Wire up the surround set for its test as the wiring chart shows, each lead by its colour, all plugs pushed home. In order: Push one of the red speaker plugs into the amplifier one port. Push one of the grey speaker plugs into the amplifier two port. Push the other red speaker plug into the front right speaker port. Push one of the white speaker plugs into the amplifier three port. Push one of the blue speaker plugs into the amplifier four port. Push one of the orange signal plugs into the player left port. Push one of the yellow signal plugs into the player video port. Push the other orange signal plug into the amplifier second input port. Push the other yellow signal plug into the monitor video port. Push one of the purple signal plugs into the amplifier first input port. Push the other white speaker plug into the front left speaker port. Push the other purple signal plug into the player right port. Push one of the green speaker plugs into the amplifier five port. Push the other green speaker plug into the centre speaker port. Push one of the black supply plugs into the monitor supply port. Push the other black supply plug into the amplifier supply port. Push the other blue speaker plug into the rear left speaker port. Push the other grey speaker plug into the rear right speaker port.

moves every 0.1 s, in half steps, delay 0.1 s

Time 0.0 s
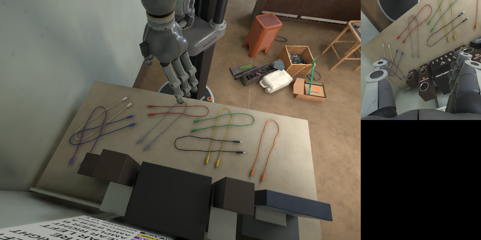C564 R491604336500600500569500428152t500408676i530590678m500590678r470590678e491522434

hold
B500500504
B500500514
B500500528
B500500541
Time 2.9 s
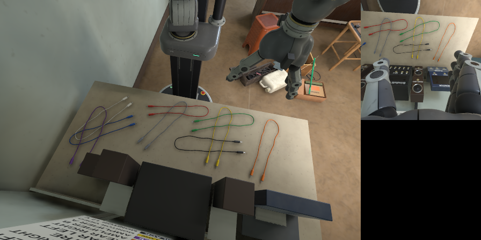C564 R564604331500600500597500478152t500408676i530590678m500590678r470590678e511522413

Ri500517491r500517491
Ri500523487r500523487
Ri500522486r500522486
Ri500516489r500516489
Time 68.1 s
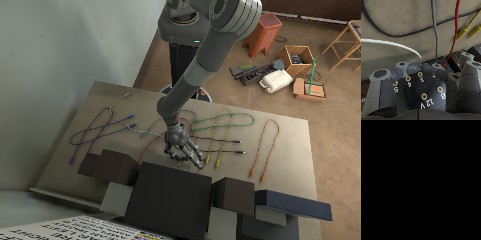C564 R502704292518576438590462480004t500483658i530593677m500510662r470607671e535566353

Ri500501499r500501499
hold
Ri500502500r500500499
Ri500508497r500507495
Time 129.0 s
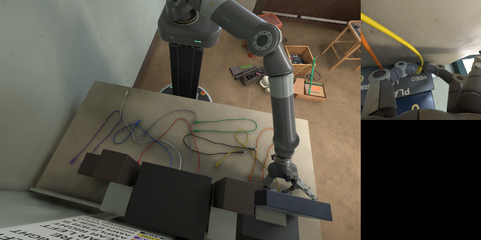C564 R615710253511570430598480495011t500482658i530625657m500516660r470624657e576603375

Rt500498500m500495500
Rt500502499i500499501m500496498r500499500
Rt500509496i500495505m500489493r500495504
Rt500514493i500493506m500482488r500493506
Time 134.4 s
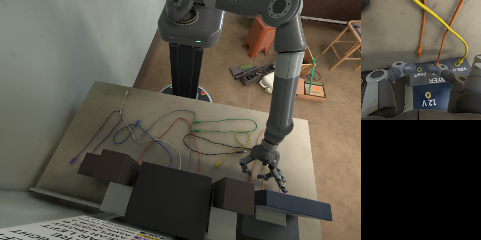C564 R587705272485581444590487458023t500476658i530624657m500522660r470623658e581579381

R501538502500508500500
R500522500
R498512500
R500506500
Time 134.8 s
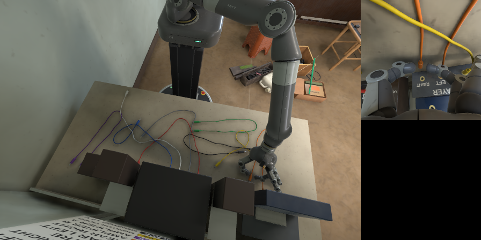C564 R587713273482581445587488453023t500476658i530625657m500522660r470623658e582589381

hold
hold
hold
R500504500t500505500m500495500
R502508500
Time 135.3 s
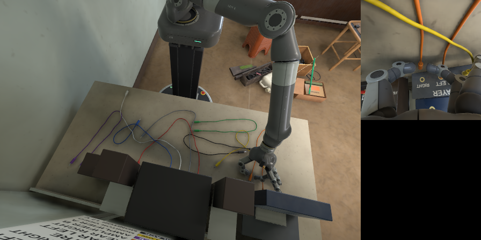C564 R588713273482581445587487453023t500476658i530625657m500522660r470623658e582590381

R502508500m500495500
Rt500503500m500495500
R502506500m500495500
Rt500502501m500495500
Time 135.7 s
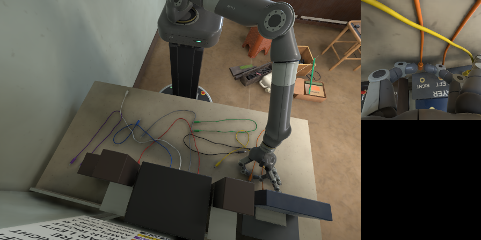C564 R587714273482581445588488453013t500480657i530625657m500517660r470623658e582590381

R502506500t500503501m500495500
Rt500503501m500495500
Rt500504501m500501500
Rt500501499m500496498r500501499
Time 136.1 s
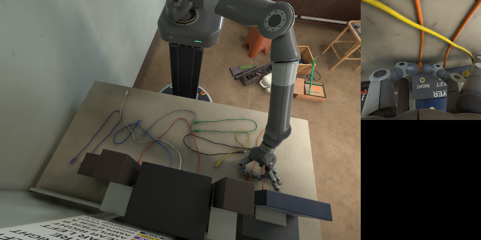C564 R587714273482581445588488453005t500483658i530625657m500511660r470623658e582590381

Rt500503498i500495504m500493496r500499501
Ri500494505r500497502
Ri500493506m500492496r500497503
R502504500t500504498i500493505m500492496r500497502
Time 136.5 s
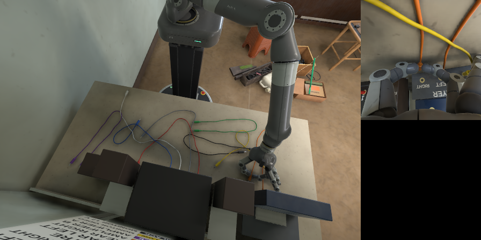C564 R588714273482581445588488453005t500483657i530622659m500511660r470622660e582590381

R502502500t500505498i500493506m500491495r500495504
R502494500i500493505r500495504
R500484502t500506498i500493505m500490495r500494504
R498466501t500507497i500496503m500489494r500495503
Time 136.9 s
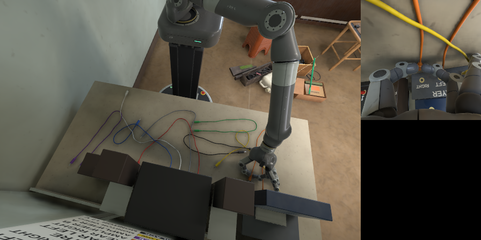C564 R588713273482581445588487453005t500483658i530617664m500511660r470617664e582590381

R495450503i500495503m500488494r500495503
R487438511i500492505r500492505
R474432525500498500500t500508495i500492505m500486492r500492505
R453434542498494500500t500509495i500492505r500492505
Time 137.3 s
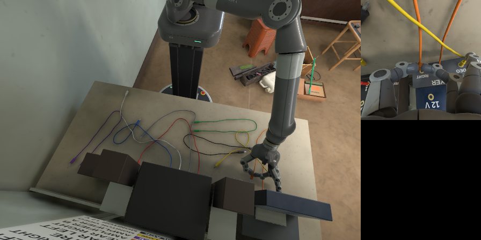C564 R587704274482581445588487453004t500483658i530610668m500510661r470610668e582580383

R435442557499492498500t500510495i500493504m500485491r500492504
R417454563500492498500m500484490r500495503
R408460560500490498500t500511494m500483490r500498501
R401468555500490498500i500500499m500483489
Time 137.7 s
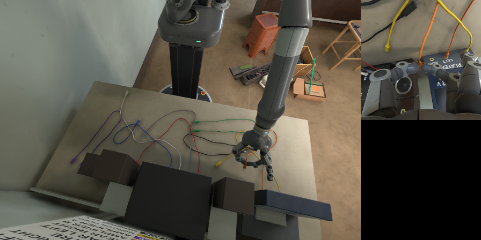C564 R573691285487581443590485459004t500483658i530601674m500510661r470600673e581560390

R395472551501490496500i500501499m500482488r500501499
R389476544501490496500t500512493m500481488
R387482533499488498500
R385488524499488498500t500513492i500499501m500480487r500499501
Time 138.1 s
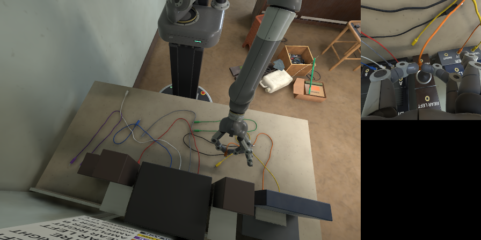C564 R550684297494581441593483467004t500483658i530601673m500510661r470601673e572546390

R383494515501488496500
R389504500501490496500t500514492i500497502m500478486r500497502
R402512487501492496500
R428516473500494498500t500514491i500497501m500477484r500497501
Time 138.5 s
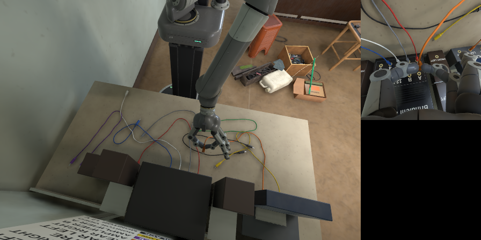C564 R526682300501580440595480476004t500483659i530600674m500510661r470600674e558541379

R452514462500496498500i500497501r500497501
R471512458i500497501m500479485r500497501
R484508463i500498501m500478485r500498501
R493504476m500477484
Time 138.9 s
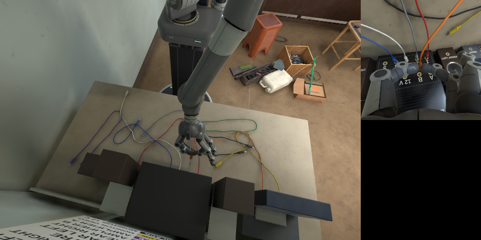C564 R514686293505581441595479479004t500483659i530596675m500510661r470596675e547545368

R497502487i500498501m500479485r500498501
Rt500510494i500497501m500484490r500497501
Rt500507496m500488493
Rr500499501
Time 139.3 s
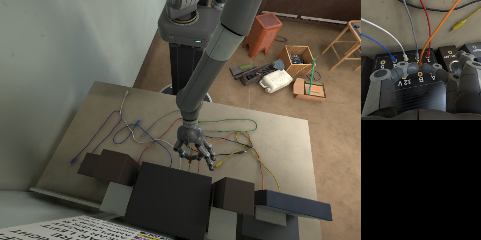C564 R513687289505581441595479479004t500483659i530594676m500510661r470594676e545546367

Ri500501500r500501500
R500500500i500508497r500508497
Ri500514493r500514493
Ri500513493r500513493
Ri500513492r500513492
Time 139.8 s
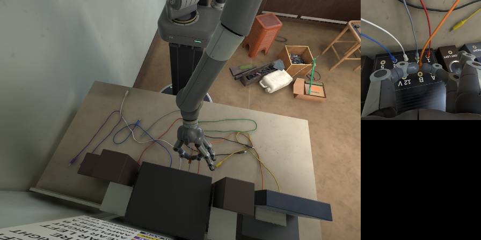C564 R513687289504581441595479479004t500483659i530599674m500510661r470600674e545546367

Ri500513492r500513491
Ri500513491r500513491
Ri500512491r500512491
Ri500510491r500510491
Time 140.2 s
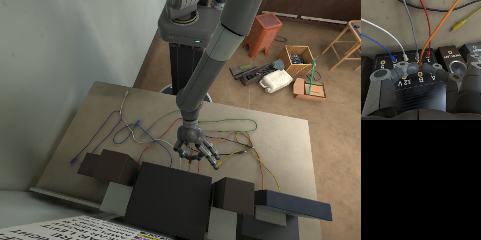C564 R513687289505581441595479479004t500483659i530616664m500510661r470616664e545546367

hold
hold
R497500493502498500500
R497498485
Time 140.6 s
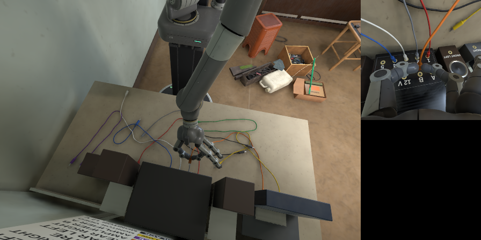C564 R513687289504581441595479479004t500483659i530625656m500510661r470625656e545546367

R495498470502496499500
R493498461504496499500
R492498463
R494498472502498499500
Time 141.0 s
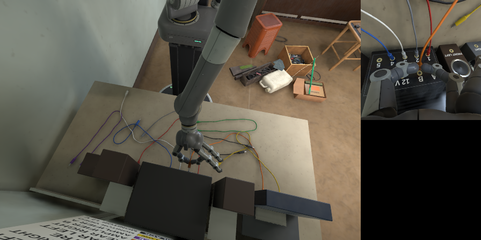C564 R512686283506582443596479481004t500483659i530626655m500510661r470626655e540546364

R498498483
R496498491
Re508506500
hold
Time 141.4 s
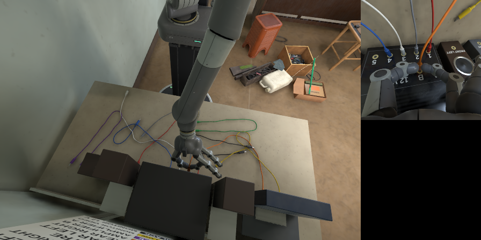C564 R511686279507583444596479481004t500483659i530626655m500510661r470626655e535546362

R502500500
hold
hold
hold
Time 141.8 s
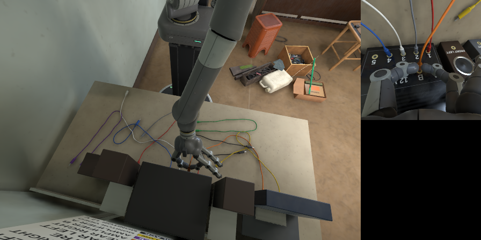C564 R511686279507582444596479481004t500483659i530626655m500510661r470626655e537546362

hold
R499500498
R497500495
R498500491
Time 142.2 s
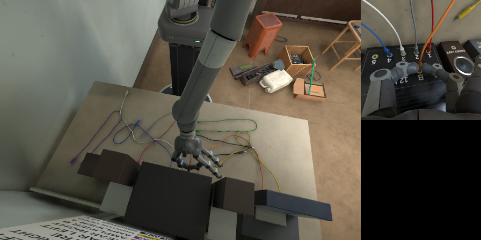C564 R511686279507582444596479481004t500483659i530626655m500510661r470626655e537547362

R498500489500498502500
R496498489498496501500
R497498487498496500500
R497498487498496500500
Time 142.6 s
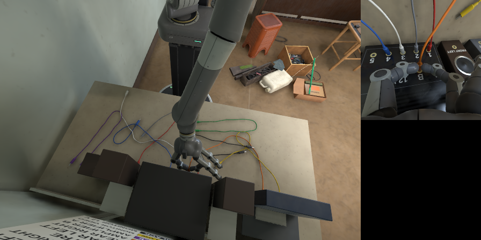C564 R511686277507582444596480483004t500483659i530626655m500510661r470626655e536547362

R497498487
hold
hold
hold
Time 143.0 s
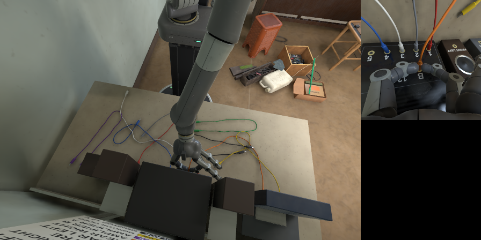C564 R511686275508582443597480485004t500483659i530626655m500510661r470626655e535548361

hold
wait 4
R498500500t500506497m500490494r500499501
Rt500502499m500496498
R498502501498500501500t500499500m500501500r500500499
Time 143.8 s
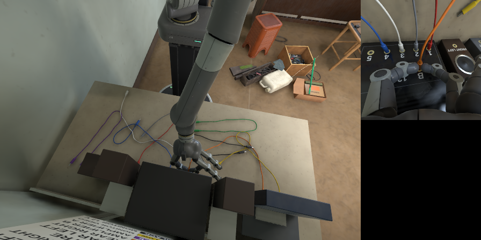C564 R511686275508582443597479485004t500483659i530626655m500510661r470626655e535548361

R500502502496498501500t500498500m500502500r500501499
R503506507492496500500t500496500m500503500r500501499
R504508509487494501500t500495500m500504500
R502508509483494502500t500497500i500500501m500507500r500500501
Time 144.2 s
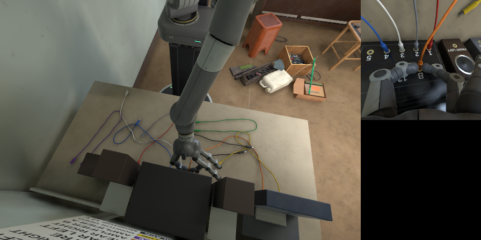C564 R511687276509580440597479487007t500482659i530626655m500512661r470625656e538549361

R503508507481494502500t500500499m500507499
R501508506485494503500i500499501m500504499
R501504504487494501500m500500499
Ri500499501r500499501
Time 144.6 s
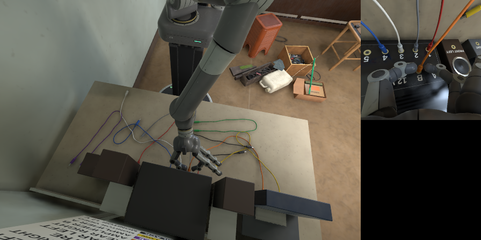C564 R511688277511572432598480494016t500479658i530626656m500519661r470626656e543555360

hold
hold
hold
Rt500504500m500496500
Rm500495500
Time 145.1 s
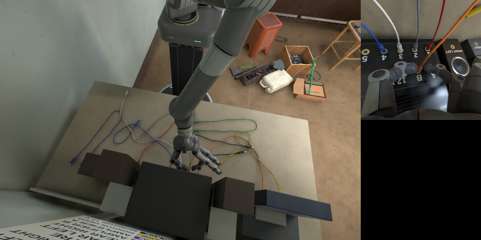C564 R511688277512570430598479496014t500480658i530625657m500518660r470625657e544556360

Rt500504500m500495500
Rt500504500m500495500
Rt500499500m500499499
Rt500504497i500497502m500491495r500498502
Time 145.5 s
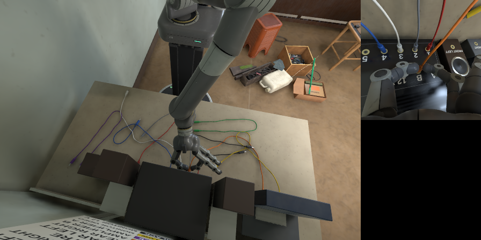C564 R511688277512570430598479496007t500484658i530625657m500513661r470625657e544556360

Rt500509494i500494505m500484489r500494505
Rt500513492i500493506m500479486r500492506
Rt500514492i500492506m500479487r500492506
R502500500i500492506r500492506
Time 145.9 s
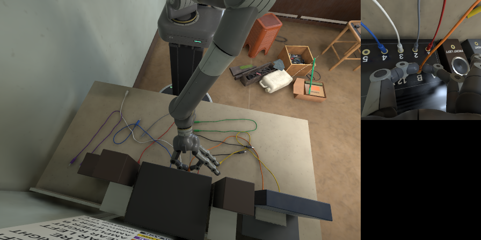C564 R511688277512570430598479495005t500483658i530619662m500512659r470618662e544556360

Ri500492506r500492505
Rt500515491i500492505m500478486r500492505
Ri500492505r500492505
Ri500492505r500492505
